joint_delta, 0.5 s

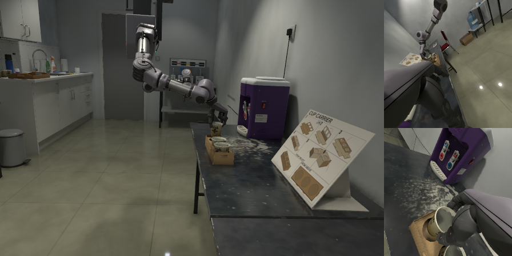R joints -8 56 76 -90 48 124, 428 -482 882, 0 0 -100, 88 47 0, 52, tips 15 13 124, 23 80 126, 5 79 125, -12 43 56, -28 40 52. L joints -7 7 113 -126 100 103, 301 82 923, 0 -14 -99, 3 99 -14, 71, tips 15 12 123, 26 -105 125, 5 -44 74, -11 -40 66, -27 -37 59. Torso joints 521. Base. Camera 140 -1762 1192, 12 96 -25, 99 -11 5

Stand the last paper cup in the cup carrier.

R520448444485499442485t501509499i500495499m500495499r500500500l500500499 L500500500500500500501t500500500i500501500m500500500r500500500l500500500 B500500500
